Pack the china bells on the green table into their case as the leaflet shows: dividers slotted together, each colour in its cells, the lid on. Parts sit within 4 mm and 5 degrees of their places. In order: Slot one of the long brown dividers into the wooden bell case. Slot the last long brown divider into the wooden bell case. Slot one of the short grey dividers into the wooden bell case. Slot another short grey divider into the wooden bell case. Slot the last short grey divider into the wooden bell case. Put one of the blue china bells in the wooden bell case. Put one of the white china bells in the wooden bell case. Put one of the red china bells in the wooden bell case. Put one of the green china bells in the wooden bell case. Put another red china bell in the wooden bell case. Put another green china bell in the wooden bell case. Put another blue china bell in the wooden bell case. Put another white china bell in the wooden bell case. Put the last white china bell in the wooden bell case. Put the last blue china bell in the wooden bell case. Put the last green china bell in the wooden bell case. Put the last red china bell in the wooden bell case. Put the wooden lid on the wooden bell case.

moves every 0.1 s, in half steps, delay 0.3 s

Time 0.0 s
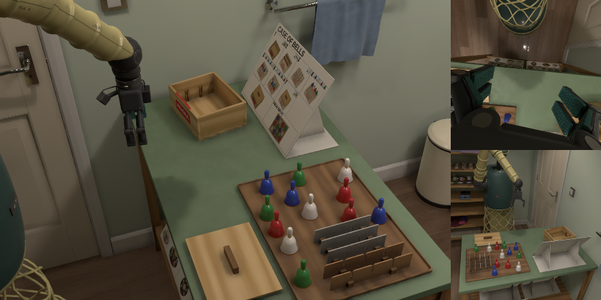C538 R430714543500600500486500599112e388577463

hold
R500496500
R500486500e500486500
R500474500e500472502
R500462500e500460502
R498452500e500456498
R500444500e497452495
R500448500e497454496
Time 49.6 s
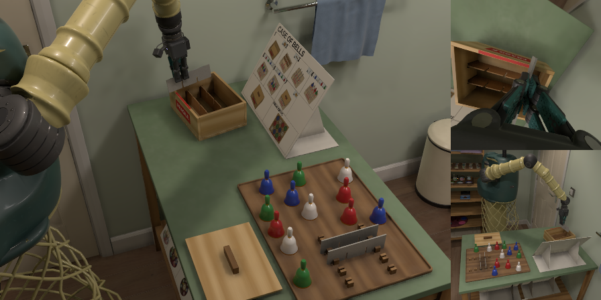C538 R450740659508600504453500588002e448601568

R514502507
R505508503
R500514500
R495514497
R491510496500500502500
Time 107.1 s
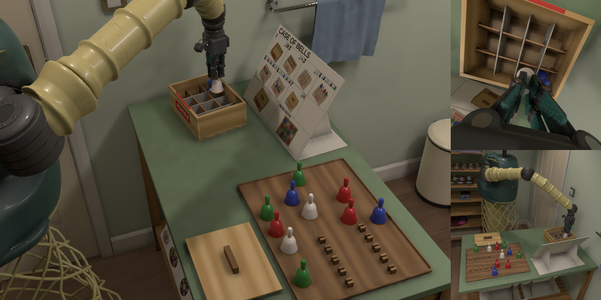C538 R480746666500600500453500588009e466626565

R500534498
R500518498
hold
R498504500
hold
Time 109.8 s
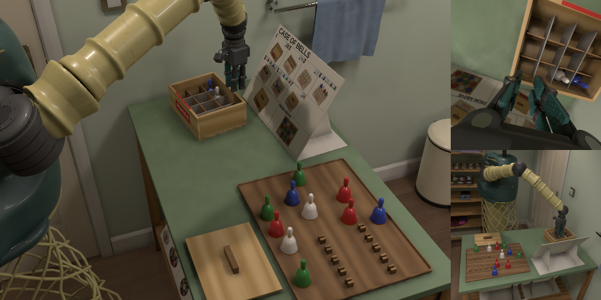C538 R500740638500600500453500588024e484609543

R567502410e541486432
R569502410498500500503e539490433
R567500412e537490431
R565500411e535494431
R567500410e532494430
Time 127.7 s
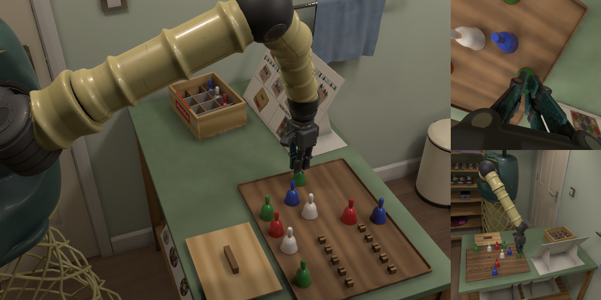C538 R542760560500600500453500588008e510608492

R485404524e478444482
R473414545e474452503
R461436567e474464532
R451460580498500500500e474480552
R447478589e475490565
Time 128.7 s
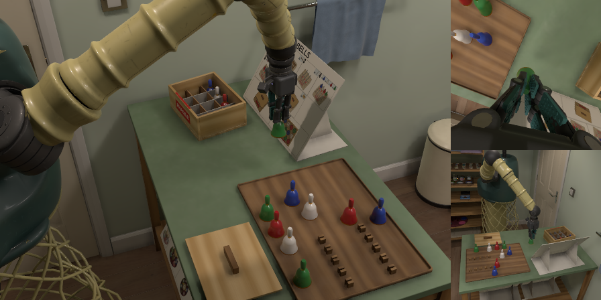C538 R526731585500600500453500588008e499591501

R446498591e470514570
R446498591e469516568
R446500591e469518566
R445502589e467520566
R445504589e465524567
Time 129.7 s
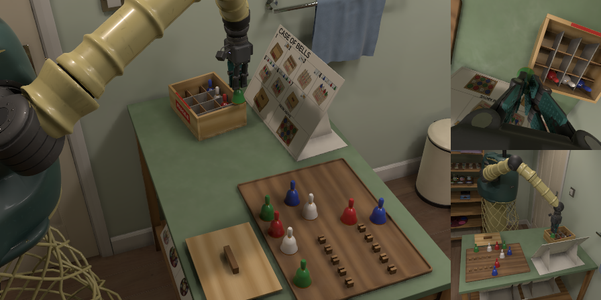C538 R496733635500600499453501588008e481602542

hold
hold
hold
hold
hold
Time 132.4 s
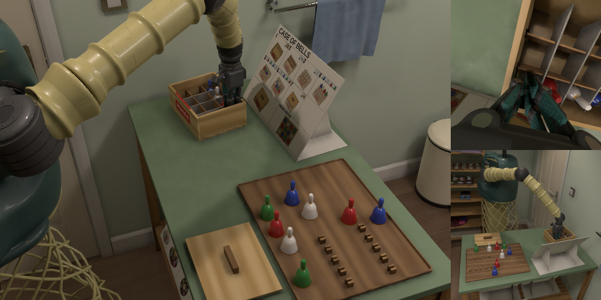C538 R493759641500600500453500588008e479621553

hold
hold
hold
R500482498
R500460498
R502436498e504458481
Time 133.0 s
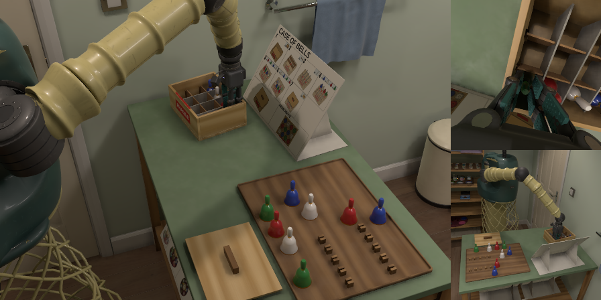C538 R493759641500600500453500588020e479621553

R501426494e505452474
R506436470
R514458438498500500503
R521474414
R522486401e529452435
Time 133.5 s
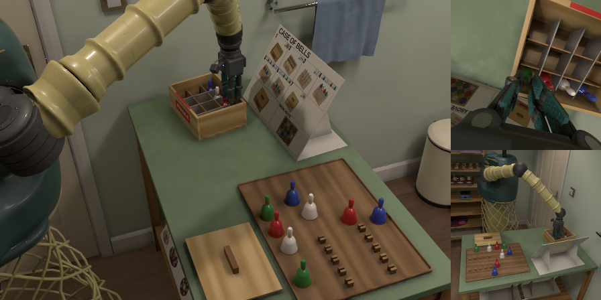C538 R493746639501600500453500588020e479612549

R521494395
R521498395500500502503
R522500399
R523500397498500500500e524468438
R523500395e521470436
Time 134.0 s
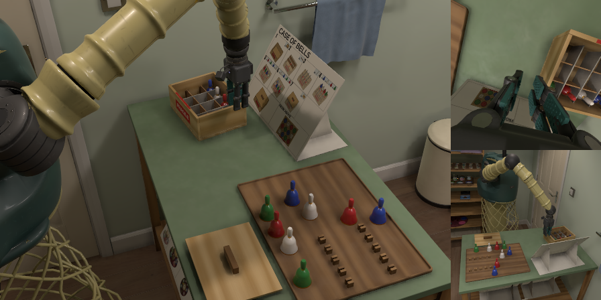C538 R499741612500600501453500588027e486595531

R521500397498500500503e519472437
R521502397e517474437
R523500397e517476435
R521500397e515478434
R521500397500500500504e513478434
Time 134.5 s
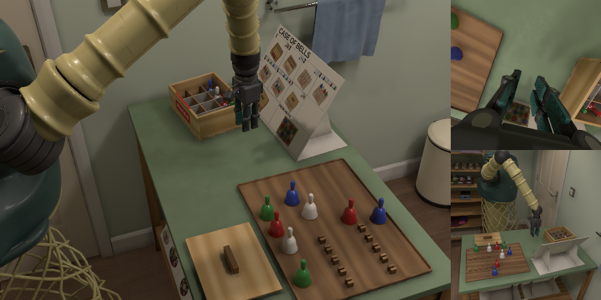C538 R505741586500600500453500588029e491589517

R521500397e513480434
R521500397e511482434
R521502397e510486432
R523502395498500498503e510488429
R521500397
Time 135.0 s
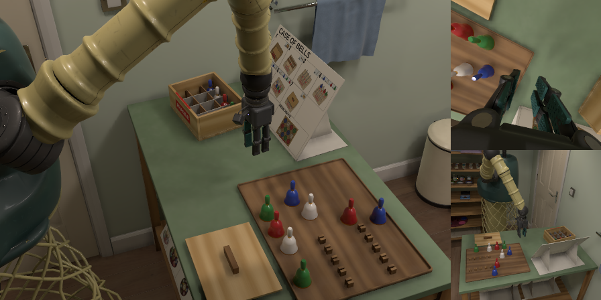C538 R511741556500600501453499588033e495581495

R521500397
R521500397
R522500399498500500503e506494421
R520500408e504498423
R516500421e501498436
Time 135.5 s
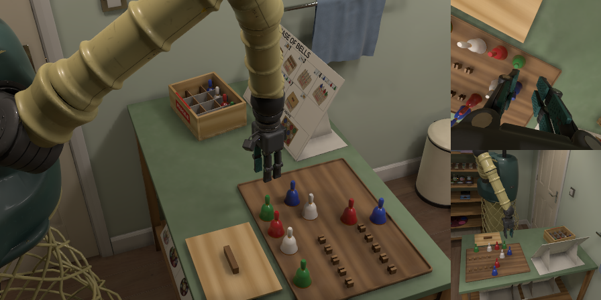C538 R517742528500600501453499588036e497578475

R511500447
R506500470
R501498487
R500498498
hold
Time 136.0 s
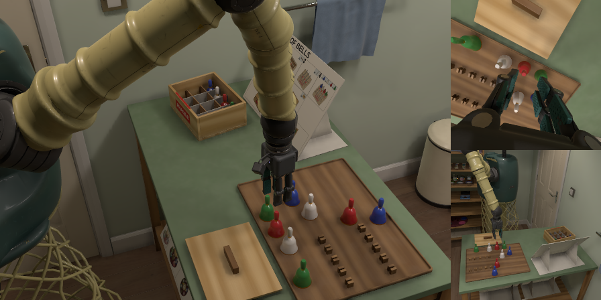C538 R521742510500600501453499588039e498578460

hold
hold
hold
hold
R500498502
hold
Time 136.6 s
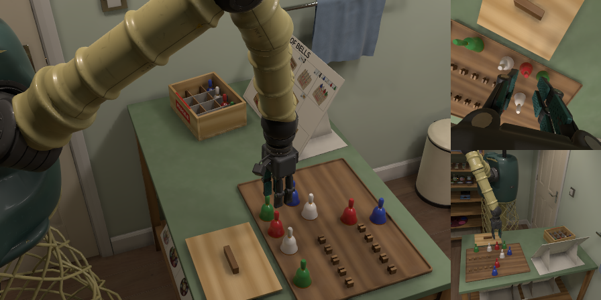C538 R521742509500600500453500588039e498577459

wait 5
R498514500
R496534501
R496556499
R498570500e527542552
R498564500e524542548
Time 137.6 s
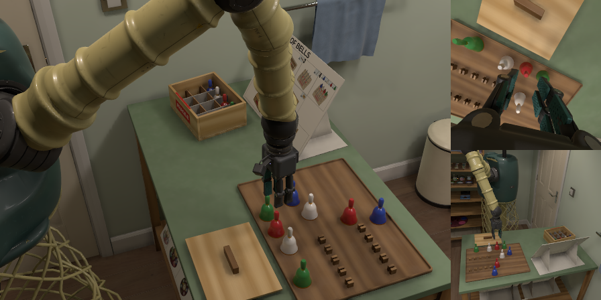C538 R521743509500600500453500588039e498578460

R498548498e516532539
R498528498e510520527
R498514500e505510515
Re501506506
R498502500
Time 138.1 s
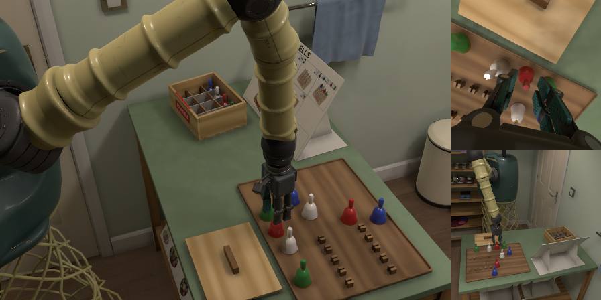C538 R521759509500600500453500588039e504589473

R498500500500500500469
hold
hold
hold
R498500500500500500497
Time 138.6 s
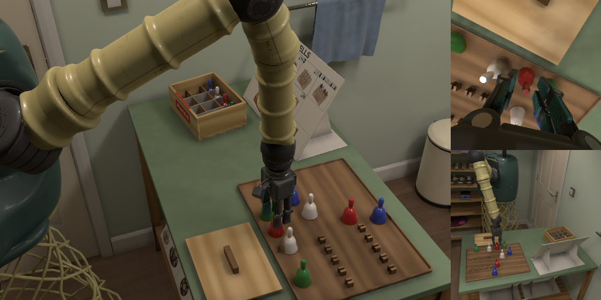C538 R521761509500600500453500588031e504589474

hold
hold
R500478500
R500452500
R498422502e474450442
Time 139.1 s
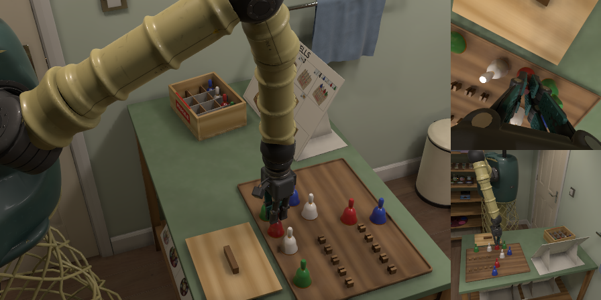C538 R520761509500600500453500588008e504589474

R496404509e465442432
R488402531e462444453
R477414556e465452487
R470440582e473466526
R463462598e481480557
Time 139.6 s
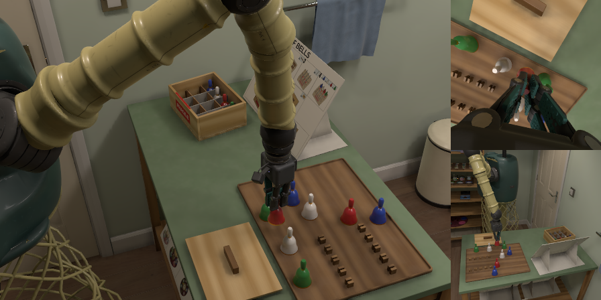C538 R520746510500600500453500588008e499579463

R461482604e489492574
R461492604e491500582
R461500604e491506584
R463500606e491508582
R461500604e488510580
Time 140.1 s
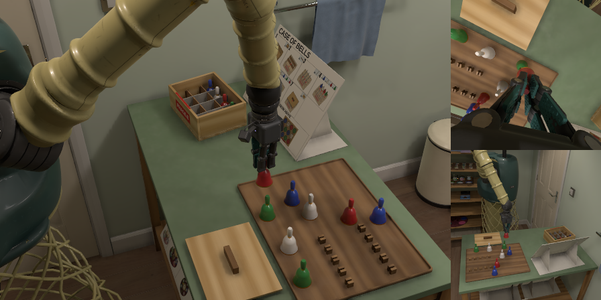C538 R511731534500600499453501588008e491571477

R461498604e485510577
R461498604e485512575
R461500604e485516573
R461500604
R461500604
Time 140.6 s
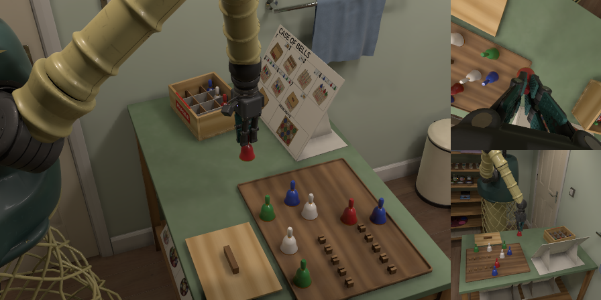C538 R502731559500600499453501588008e488573496

R461498604e479520568
R460500602e481524565
R462500602e479524566
R462500602e477526566
R459498605e475528565
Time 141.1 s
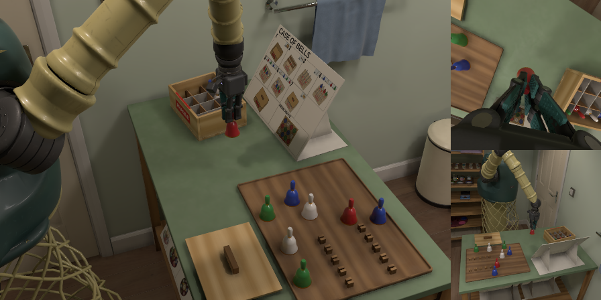C538 R490731590500600499453501588008e482579520

R459498605
R461500604
R463500604
R462500602e473540559
R461498604
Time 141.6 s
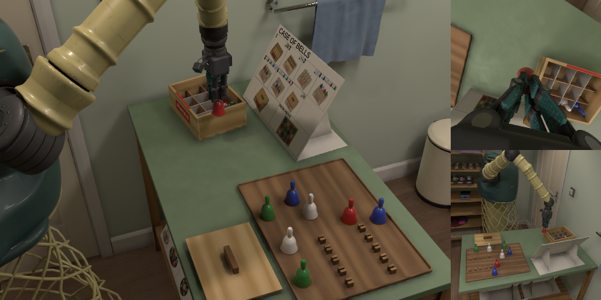C538 R481731616500600499453501588008e476585535

R460500602
R460502602
R461504604e465556558
R464508600
R469512586
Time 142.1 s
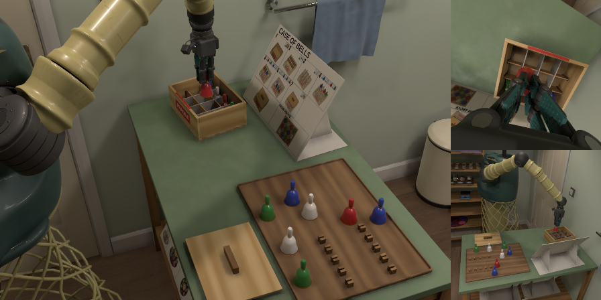C538 R470731647500600499453501588008e464599556

R474512569
R483508544
R492504522
R500502508
hold
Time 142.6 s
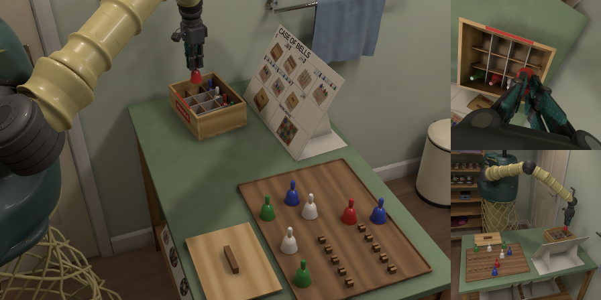C538 R462733669500600499453501588008e457612567

hold
hold
hold
hold
R502500498
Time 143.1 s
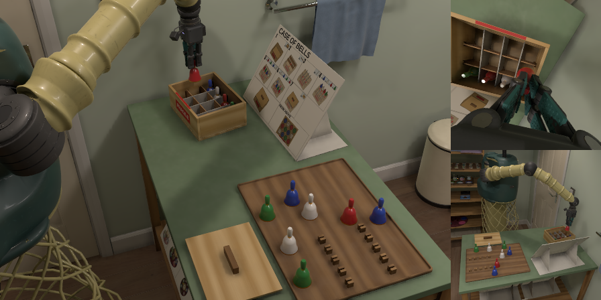C538 R460734672500600500453501588008e455615569

hold
R500498498
hold
hold
hold
R500500500
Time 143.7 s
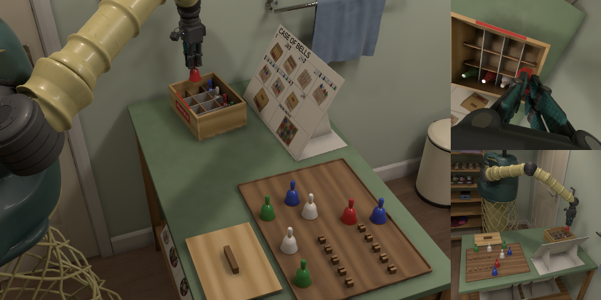C538 R461734671501600500453500588008e455614569

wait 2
R500516502
R502534502
R502552502
R502560502e508546509
R500566500e508552511
R502564500e504546509
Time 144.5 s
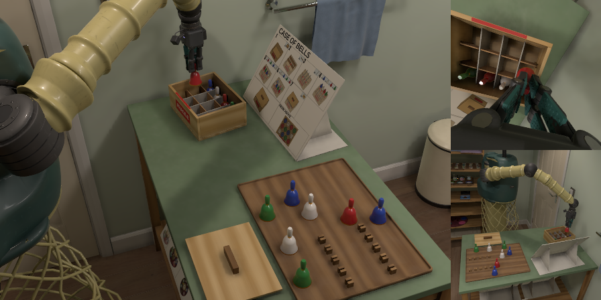C538 R461739672500600500453501588008e455617570

R498558500e498540511
R498552498e498536509
R500534500e495522507
R500518500
hold
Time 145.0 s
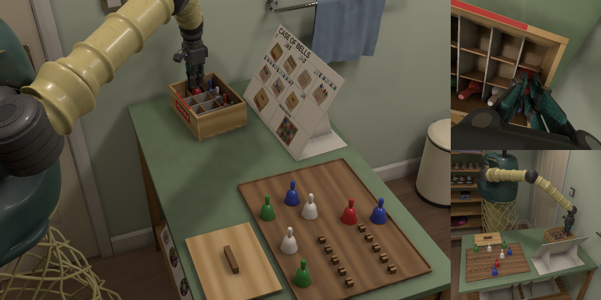C538 R461757672500600499453501588008e456631573

hold
R500502500500500500512
hold
hold
hold
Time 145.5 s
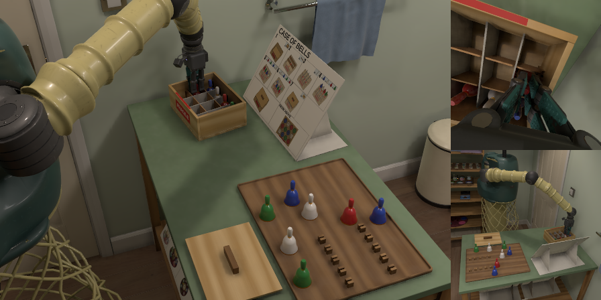C538 R461759672501600500453500588008e456633574

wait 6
R498480500
R498458500
R498432500
R501424494
R511432475e520438469
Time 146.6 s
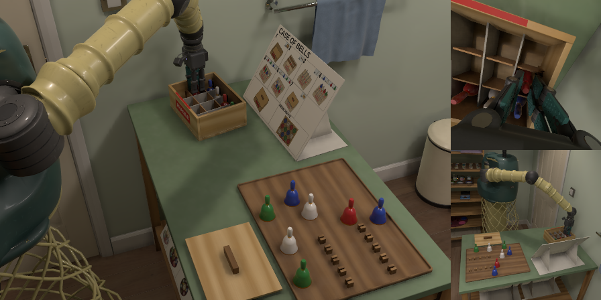C538 R461757672500600500453500588020e456632574

R520452449500500502503
R529472424
R536484407
R536494400498500500500
R536498400e539452445
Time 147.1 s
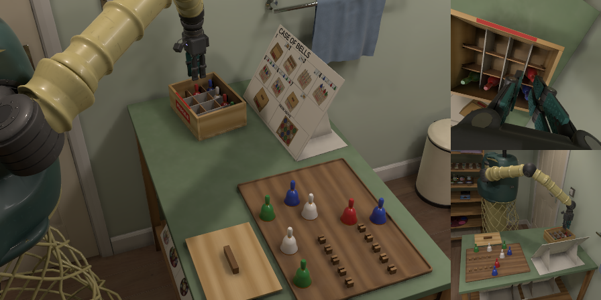C538 R464741664500600501453500588023e459616567

R538502400e541458442
R540502400498500500504e539460443
R536500400e535462444
R536502400e533462442
R536502400e529466445
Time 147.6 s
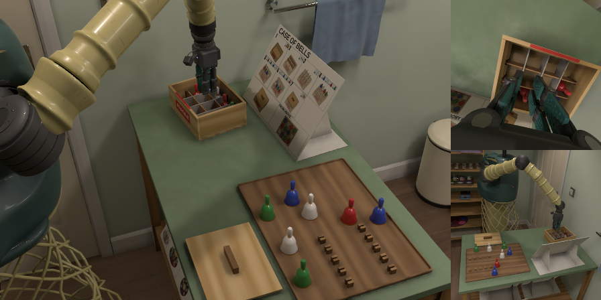C538 R474740638500600501453500588023e469600552

R538502400e529468443
R537502402e528470441
R537502402498500500504e527474443
R536500400e527474441
R536500400500500500503e526476439
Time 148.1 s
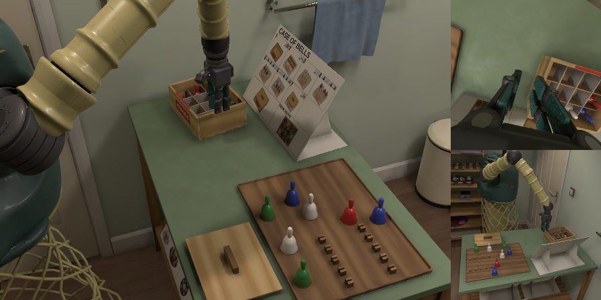C538 R484741611500600500453500588027e478590537

R538502400e524478438
R536502400e524482438
R536500400e522482438
R537500402498500500503e521484436
R537502402e521488436
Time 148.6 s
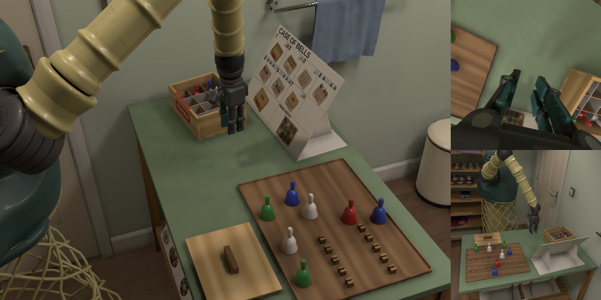C538 R494741583500600501453499588032e485583520

R537502402e519488435
R538502400e518488431
R536500400498502498503e518490429
R536500400
R537500402
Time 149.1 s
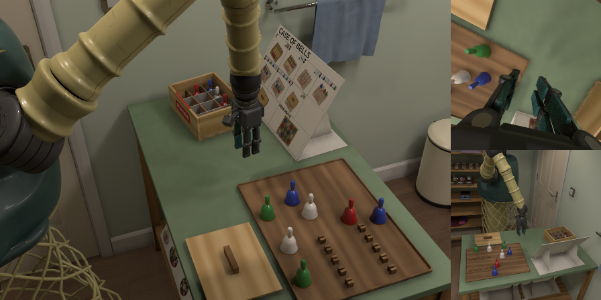C538 R505742554500600501453499588035e492578498

R532502409
R529502422e511500436
R520500447
R512500469
R505498487
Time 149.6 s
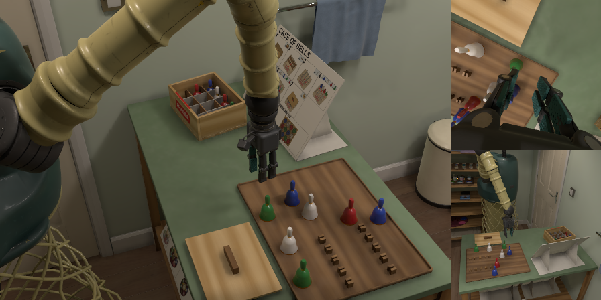C538 R513742531500600500454500589038e495577482

hold
R498500500
hold
hold
hold
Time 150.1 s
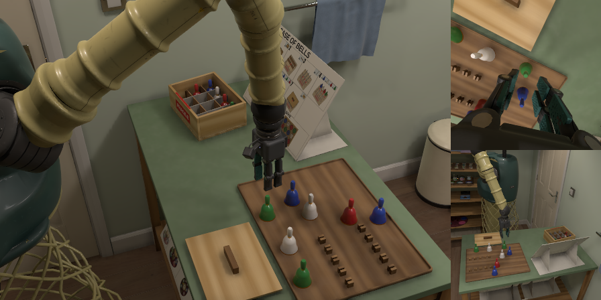C538 R516742525500600500454500589038e496577475

hold
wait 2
R500514500
R498532500
R498556500
R498570500
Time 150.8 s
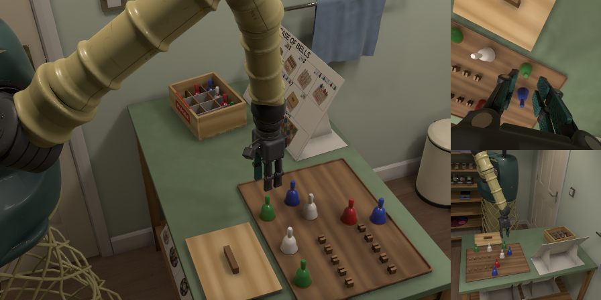C538 R516743525500600500454500589038e497577476

R500564500e520544545
R500548498
R498528498
R498514500
hold
